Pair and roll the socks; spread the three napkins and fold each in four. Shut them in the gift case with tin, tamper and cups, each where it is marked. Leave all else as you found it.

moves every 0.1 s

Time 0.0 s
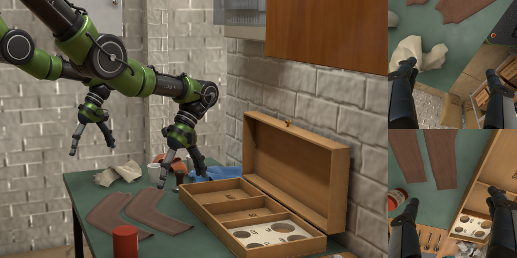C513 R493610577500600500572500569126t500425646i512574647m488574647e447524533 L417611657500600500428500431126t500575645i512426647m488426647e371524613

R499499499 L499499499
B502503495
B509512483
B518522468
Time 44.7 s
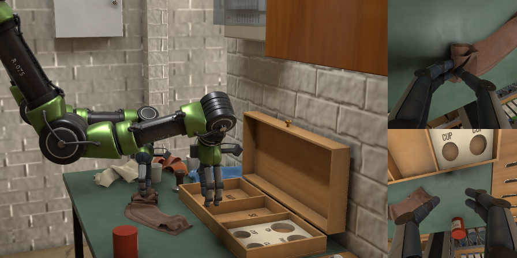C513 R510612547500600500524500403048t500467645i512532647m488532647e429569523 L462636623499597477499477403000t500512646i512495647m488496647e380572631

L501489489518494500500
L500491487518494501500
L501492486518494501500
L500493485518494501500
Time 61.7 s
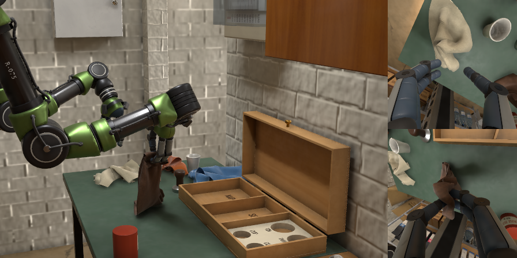C513 R475599592481592533548538421000t500487645i512504647m488504646e415573529 L432610677500600500580499440042t500530646i512471646m488471646e358577630

R488460512507505504500
R489460511507505505500
R490460509508505505500
R492459507508504505500
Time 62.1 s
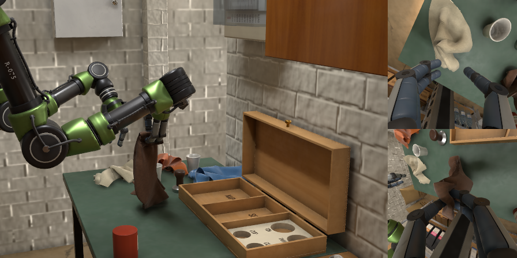C513 R471585596478588542541547422000t500487645i512504647m488504646e415573529 L432610677500600499580499440042t500530646i512471646m488471646e358577630

R493458505508504504500
R494458504507504504500
R494458503507504503500
R494457502506503503500
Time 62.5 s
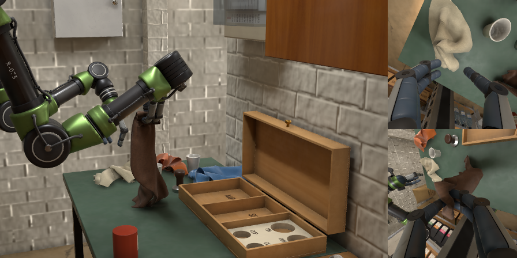C513 R469571598477584550535555424000t500487645i512504647m488503646e416573529 L432610677500600499580499440042t500530646i512471646m488471646e358577630

R494457502506503503500
R495457501506503503500
R495458501506503502500
R496457501506503502500
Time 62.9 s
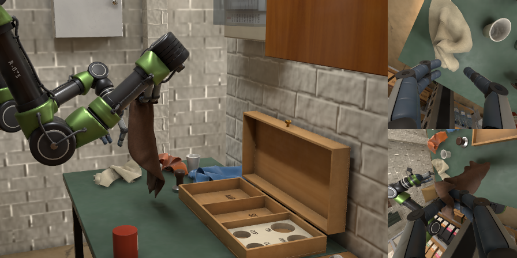C513 R468556599477579556531561427000t500487645i512504647m488503646e419572530 L432610677500600500580499440042t500530646i512471646m488471646e358577630

R496457500506503502500
R497458500505503503500
R497464499505502502500
R498472499504502502500
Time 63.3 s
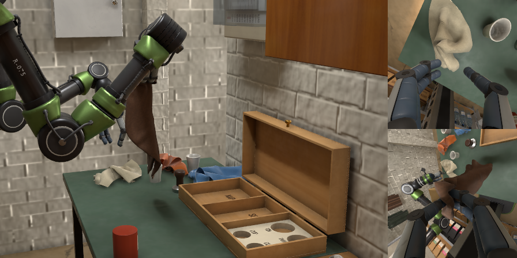C513 R467543599476576561527566430000t500487645i512504647m488503646e424570531 L432610677500600500580499440042t500530646i512471646m488471646e358577630

R498483499
hold
hold
hold
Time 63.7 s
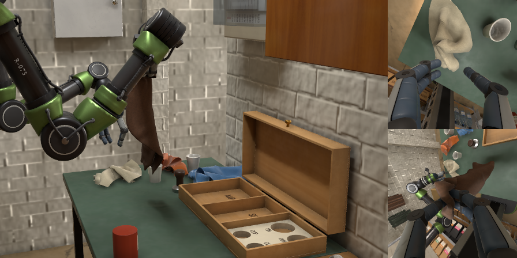C513 R467540599476574562526567430000t500487645i512504647m488503646e425570532 L432610677500600500580499440042t500530646i512471646m488471646e358577630

hold
hold
hold
hold
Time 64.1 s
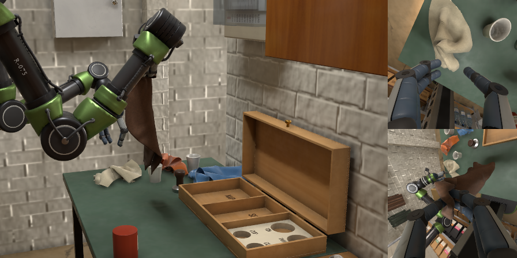C513 R467540599476574562526567430000t500487645i512504647m488503646e425570532 L432610677500600500580499440042t500530646i512471646m488471646e358577630

R499499499
hold
hold
hold
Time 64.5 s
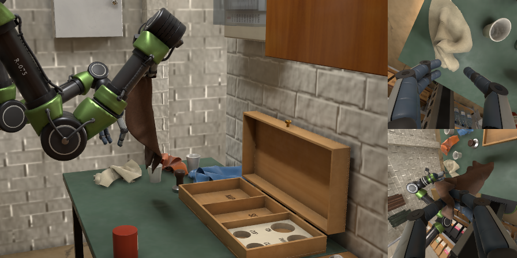C513 R467540599476574562526567430000t500487645i512504647m488503646e425570532 L432610677500600500580499440042t500530646i512471646m488471646e358577630

hold
hold
hold
hold
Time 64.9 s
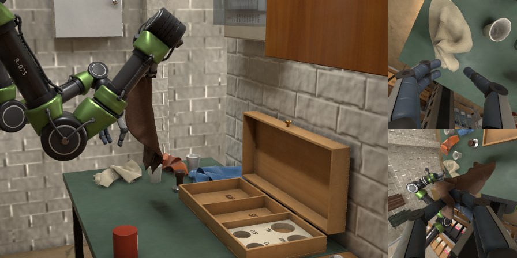C513 R467540599476574562526567430000t500487645i512504647m488503646e425569532 L432610677500600500580499440042t500530646i512471646m488471646e358577630

hold
hold
hold
hold
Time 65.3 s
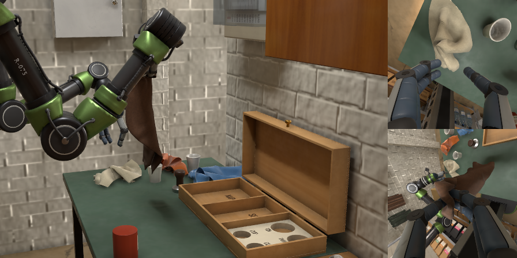C513 R467540599476574562526567430000t500487645i512504647m488503646e425569532 L432610677500600500580499440042t500530646i512471646m488471646e358577630

hold
hold
hold
hold
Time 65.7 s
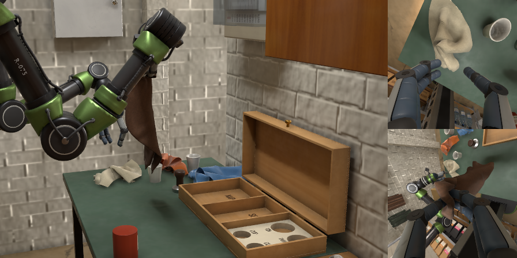C513 R467540599476574562526567430000t500487645i512504647m488503646e425569532 L432610677500600500580499440042t500530646i512471646m488471646e358577630

hold
hold
hold
hold
hold
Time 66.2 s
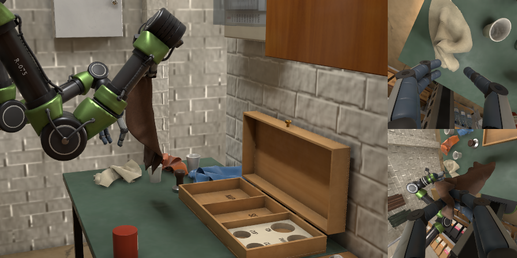C513 R467540599476574562526567430000t500487645i512504647m488503646e425569532 L432610677500600500580499440042t500530646i512471646m488471646e358577630

hold
hold
hold
hold
